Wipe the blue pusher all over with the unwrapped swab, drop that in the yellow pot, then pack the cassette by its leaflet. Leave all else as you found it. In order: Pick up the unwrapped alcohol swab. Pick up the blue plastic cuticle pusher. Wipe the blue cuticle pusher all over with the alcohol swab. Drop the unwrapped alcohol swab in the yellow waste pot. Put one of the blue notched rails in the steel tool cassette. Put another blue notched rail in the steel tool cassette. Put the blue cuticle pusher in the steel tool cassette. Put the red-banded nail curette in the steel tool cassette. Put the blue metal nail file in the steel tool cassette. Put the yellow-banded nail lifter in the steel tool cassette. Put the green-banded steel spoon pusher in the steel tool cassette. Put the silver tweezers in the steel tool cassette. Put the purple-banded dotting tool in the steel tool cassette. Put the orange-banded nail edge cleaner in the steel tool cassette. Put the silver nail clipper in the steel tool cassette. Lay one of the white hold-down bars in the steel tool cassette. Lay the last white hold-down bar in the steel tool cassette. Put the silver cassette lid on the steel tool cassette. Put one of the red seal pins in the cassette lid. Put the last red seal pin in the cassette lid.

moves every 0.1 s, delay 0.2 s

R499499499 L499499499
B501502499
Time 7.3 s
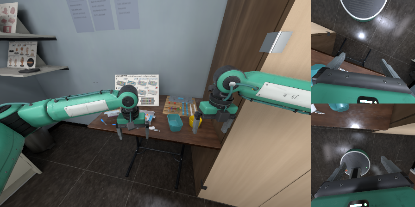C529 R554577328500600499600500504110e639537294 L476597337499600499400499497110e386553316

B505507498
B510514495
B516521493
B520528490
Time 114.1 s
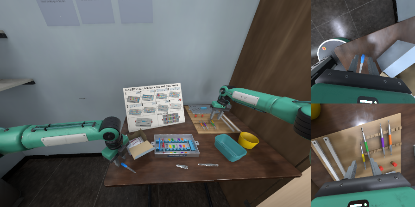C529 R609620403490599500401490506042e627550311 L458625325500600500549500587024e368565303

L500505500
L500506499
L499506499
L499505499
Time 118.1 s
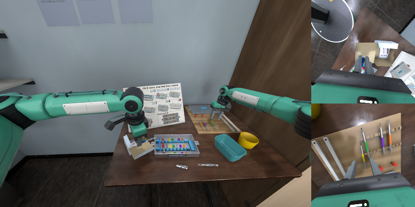C529 R609620403490599500401490506042e627550311 L484595328499600499453500588010e391543318

L534499510500465499500
L534499510500465499500e534493510
L533500510500465499500e534492508
L532503510500466499500e533495507
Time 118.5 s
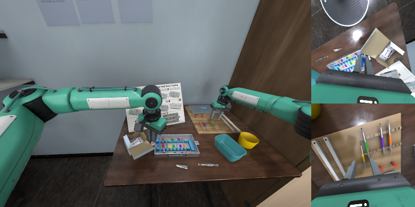C529 R609619403490599500401490506042e627550311 L499595333499600500415500553010e406541323

L528515509500472499500
L522529507501480500500
L514542504501490500500
L507548501
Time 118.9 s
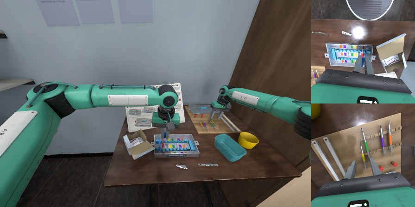C529 R609620403490599500401490506042e627550311 L511596337500600500401500512010e420539327

L503540500e504521504
L501527500
L501513499
L500504499
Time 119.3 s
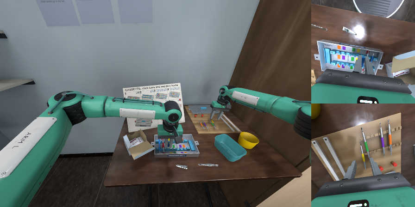C529 R608620403490599500401490506042e627550310 L517616338500600500400500499010e425548329

hold
hold
hold
L498507499499499500500
L496515499
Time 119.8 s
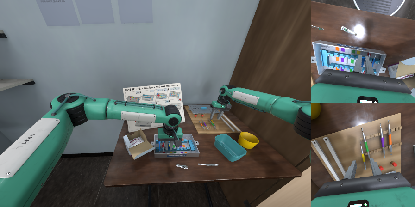C529 R609619403490599500401490506042e627550311 L517619339500600500400500499010e426549329

L496517499
L498514499
L500508498
L500502498500500500510
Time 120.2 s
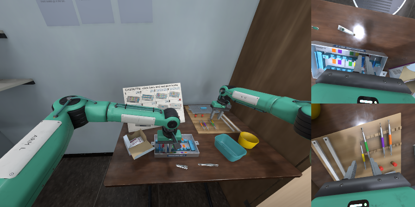C529 R609619403490599500401490506042e627550311 L517625339500600499400500498010e425553330

L499499499500500500504
hold
hold
hold
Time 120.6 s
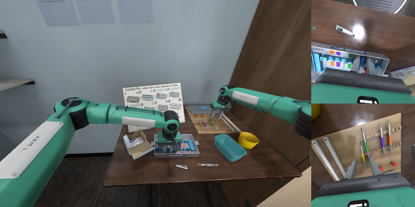C529 R608619403490599500401490506042e627550311 L517627339499600499400499498017e425554330

hold
R499505502500500500476
R499511505
R499513505
R499511502
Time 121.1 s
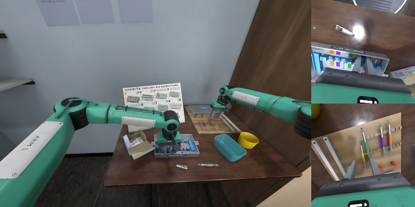C529 R609620403490599500401490506042e626551311 L517627339499600499400499498014e425554330

R498510499
R498509499
hold
R499501499
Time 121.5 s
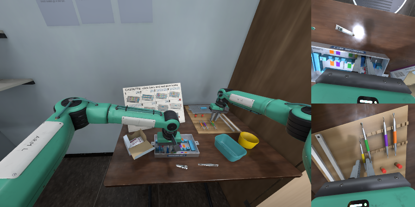C529 R608626405490599500401490506018e624554313 L517627339499600499400499498014e425554330

hold
R499499499501500500482
hold
hold
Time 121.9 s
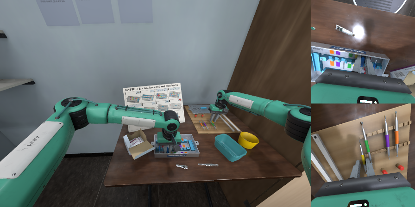C529 R608628405490599500401490506018e624555313 L517627339499600499400499498014e425554330

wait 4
R499498498
hold
hold
R498498499
hold
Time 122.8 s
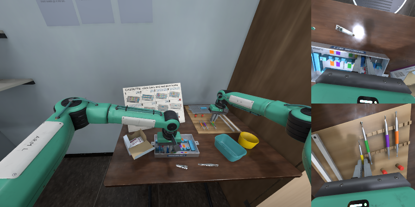C529 R608628405490599501401490506007e625555313 L517627339499600499400499498014e425554330

hold
R499488498 L499489499
R499478498 L499478498
R494472495500499499500 L497471493
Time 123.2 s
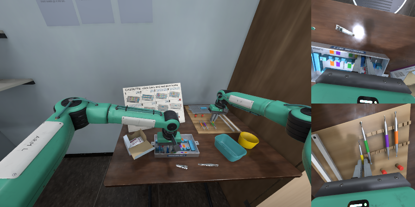C529 R608628405490599501401490506007e625555313 L517627339499600499400499498014e425554330

R486474490 L493469487e493483497
R470483481499499499500 L487465478e487479495
R456493473500499499500 L482462469e482477493
R448498468500499498500 L480460463e479475491
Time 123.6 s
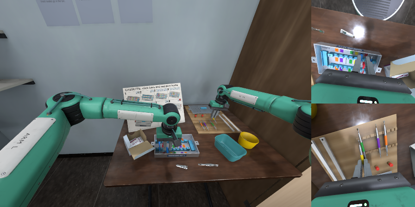C529 R604618402491600501401491505007e626550311 L515615335500600499400500498014e423548329

R446499466499499498500 L480458461
R444499466499499498500 L481461464500500500500
R444500466499499499500e493491504 L484467470
R444499466500498499500e489489507 L488476477
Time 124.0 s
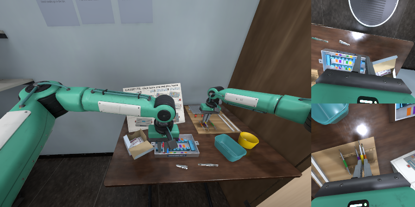C529 R585617391493600500400493503007e629545308 L508600322500600500400500498014e415537325

R445499466500498499500 L492483484
R445499466499499498500 L495491492
R445499466499499498500
R444499466 L499500499
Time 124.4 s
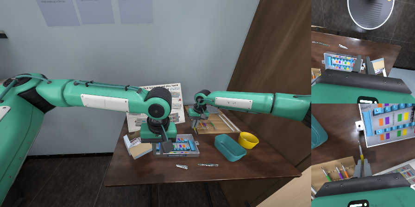C529 R562617377496600500400496501007e626541310 L503589312500600500400500498014e410531322

R445499466500498499500e471490517
R447499467500498499500
R452499470499499499500
R463503477499499499500
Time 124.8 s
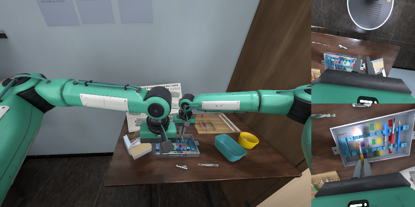C529 R536617361499600500400499499007e616537316 L502588312499600500400499498014e410530322

R476507484
R488505492
R496501497 L500499499
hold
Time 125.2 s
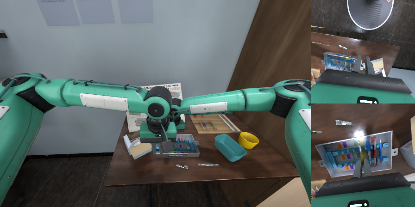C529 R522619352500600499400500498007e606535321 L502588312499600500400499498014e410530322

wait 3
R500500499
hold
hold
R500499500
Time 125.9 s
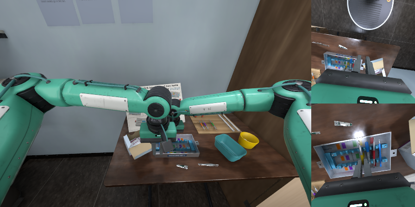C529 R522619352500600499400500498007e605536322 L502588312499600500400499498014e410530322

hold
R500500499
R500507499501500500500
R500515499
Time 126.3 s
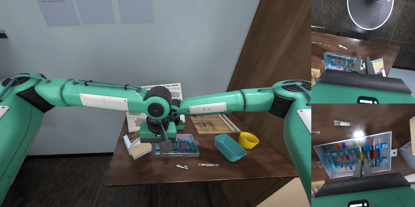C529 R522619352500600499400500498007e605536322 L502588312499600500400499498014e410530322

R499518499501500499500
R499515500
R499508500
R500502499500500500510
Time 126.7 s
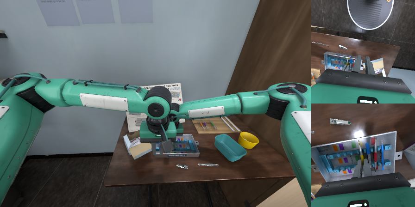C529 R522625352500600500400500498007e604538323 L502588312499600500400499498014e410530322

R500500498500500500504
hold
hold
hold
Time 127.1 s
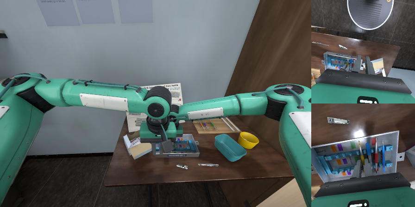C529 R522627352501600500400501498011e604539324 L502588312499600500400499498014e410530322

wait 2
R500487499e500492498
R502476500500500500531e503487495
R510475505e511490492
R522481511e517496490
R539489519e526501486
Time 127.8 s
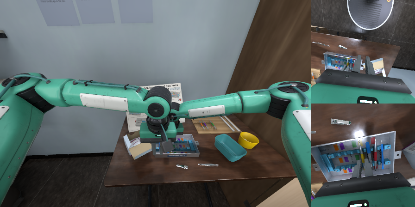C529 R522624352501600500400501498011e605536322 L502588312499600500400499498014e410530321

R552496526e532506483
R559499529e532509482
R559500529e530510482
R559499529501499500500e525510484
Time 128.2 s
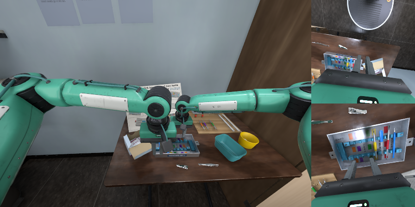C529 R537617360500600500400500498042e615536316 L502588312500600500400500498014e410530322

R559499529e521510486
R559499529500500500500e516507488
R558499529
R558498530
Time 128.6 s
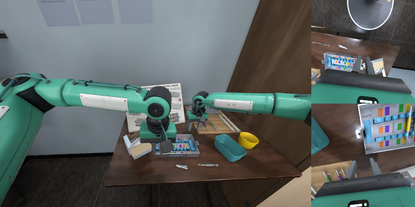C529 R563618373500600500400500497042e627540309 L502588312499600500400499498014e410530322

R557498529
R552499525
R543499521
R530498515
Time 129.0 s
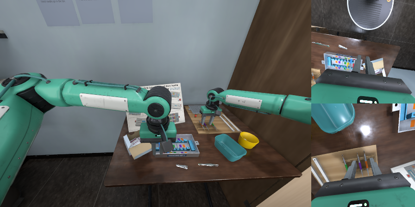C529 R588617386499600499400499497042e631543305 L502588312499600500400499498014e410530322

R517498509
R507498504
hold
hold
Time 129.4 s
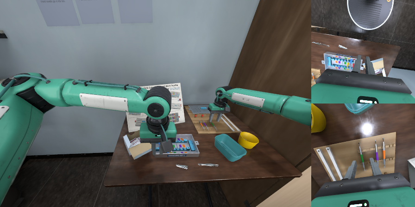C529 R602617393499600500400499497042e631546305 L502588312499600500400499498014e409530322

R499499499
R499500499500500500476
R499508499501499500500
R498516499
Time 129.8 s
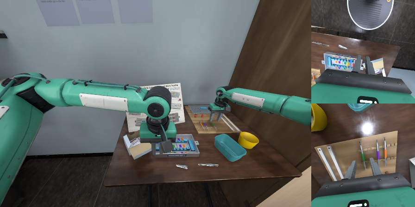C529 R603618394500600500400500497042e631546306 L502588312499600500400499498014e410530322

R498520498
R499517499e495505507
R499509499500500499500
hold
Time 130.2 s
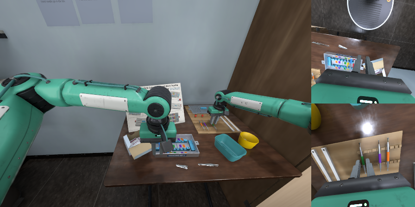C529 R602624393500600501400500496018e632549306 L502588312499600500400499498014e409530322

hold
hold
R500499499500500500482
hold
hold
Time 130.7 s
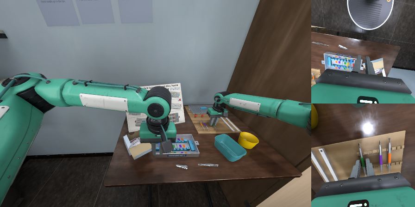C529 R602626393500600501400500496018e631549307 L502588312499600500400499498014e410530322

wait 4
R499498499
hold
hold
R499487499
R498478498
R492476494
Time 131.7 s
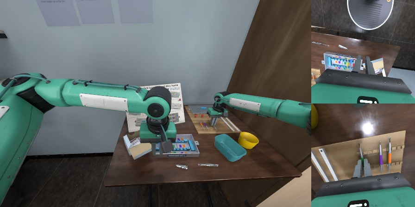C529 R603626393500600500400500496007e631549307 L502588312499600500400499498014e410530322

R483481489
R468488482
R455495475
R447498470
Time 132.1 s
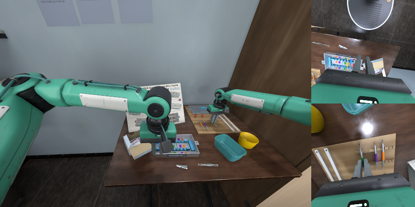C529 R599618391500600501400500496007e632545305 L502588312499600500400499498014e409530322

R445498469e493493505
R444499468499501501500e490491507
R443499468e487492510
R444499468e485494512
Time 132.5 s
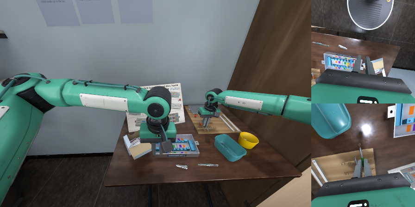C529 R579617380501600501400501496007e631542305 L502588312499600500400499498014e410530322

R444499468e480493515
R444499468e476492517
R444499468
R446499469
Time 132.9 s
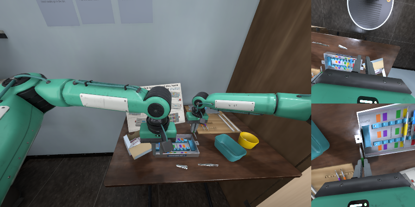C529 R558617368500600500400500497007e625538309 L502588312499600500400499498014e410530322

R451500472
R463503478
R476507485500501501500
R488505492
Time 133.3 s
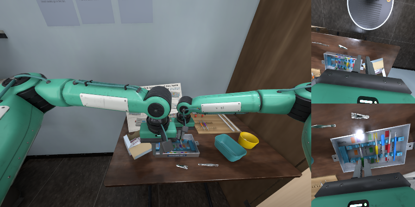C529 R533617354500600500400500497007e614535317 L502588312499600500400499498014e410530322

hold
hold
hold
hold
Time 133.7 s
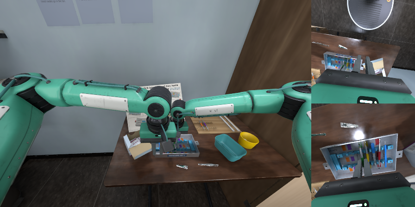C529 R526619350499600500400499498007e610536319 L502588312499600500400499498014e410530322

hold
R500500500
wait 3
R500505499500500499500
R500511499
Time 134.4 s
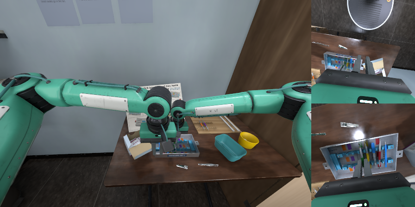C529 R526619351499600500400499498007e610536319 L502588312499600500400499498014e410530322

R500513500e496505504
R500511500e496504503
R500510499
R499509498
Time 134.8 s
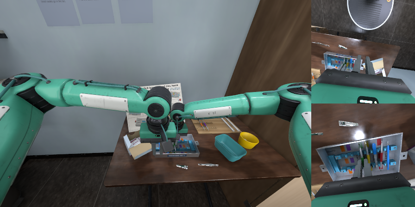C529 R527624351500600500400500498007e609538320 L502589312499600500400499498014e410530322

R499505499
R500501499500499500510
R500500499500499500504
R500500499500500500500
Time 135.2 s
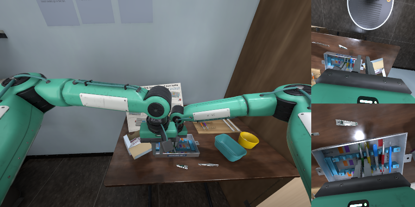C529 R527627351500600500400500498007e608539321 L502588312499600500400499498014e410530322

hold
hold
hold
R499487499
R500476499500499500531
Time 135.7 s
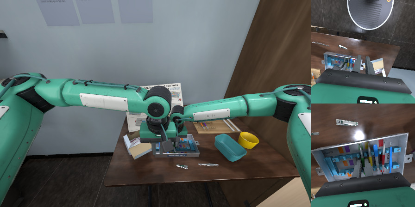C529 R527627351500600500400500498011e609539321 L502588312499600500400499498014e410530322

R504474496500494500500
R511480492500487500500
R522488485500478500500
R531496479500471500500e531501480
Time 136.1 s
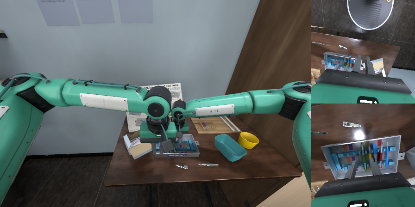C529 R527620350500600500400500494040e610536319 L502588312500600500400499498014e410530322

R537499475500467500500
R538499475500465500500
R537500475500465499500
R537500475500465499500
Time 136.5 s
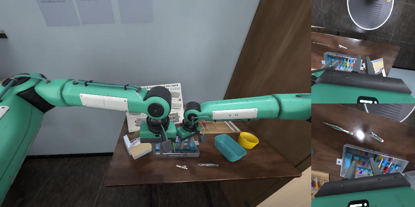C529 R541617341499600500413500450042e623536310 L502588312500600500400500498014e410530322

R537500475500465500500e533509465
R536501476500466500500
R529507479500467499500
R522514484500470499500
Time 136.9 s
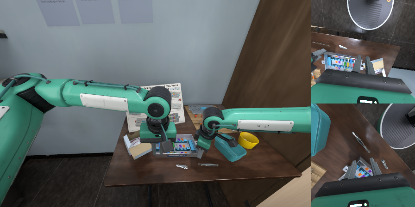C529 R557618331499600500449500414042e639540296 L502588312499600500400499498014e410531322

R513517490499477499500
R507514495499484499500
R502508497500492500500
hold
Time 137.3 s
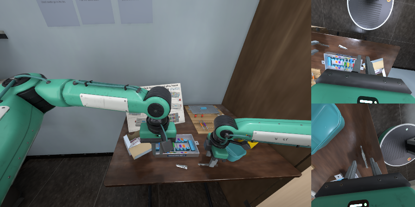C529 R566624325500600500486500401042e647546286 L502589312499600500400499498014e409531322

R499499499500500500500
hold
R499499499500500500481
R500501499
